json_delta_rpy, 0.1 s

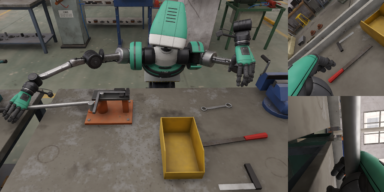R 638 -801 45, 48 -60 -64, 88 39 29, 21, tips 16 29 124, 21 65 125, 4 65 125, -12 65 122, -27 68 109. L 566 262 242, 1 0 -100, -100 -1 -1, 96, tips 15 12 123, 21 -106 124, 4 -106 125, -13 -107 122, -28 -104 102. Camera 1270 -163 707, -77 1 -64, 1 100 0

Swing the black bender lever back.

{"right": {"rotation": {"roll": -0.1, "pitch": 0.2, "yaw": 0.1}, "grip": 0.06}}
